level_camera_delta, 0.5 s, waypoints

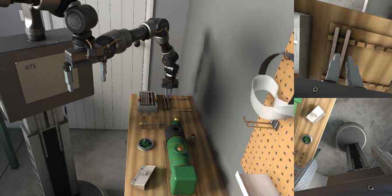R -178 381 682, 0 100 0, -76 0 -65, 110. L 195 827 1352, 0 100 0, 100 0 3, 13. Base. Camera 875, 3 53 84, 100 -6 0

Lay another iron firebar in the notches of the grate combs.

R500500500 L500521500 B500500500
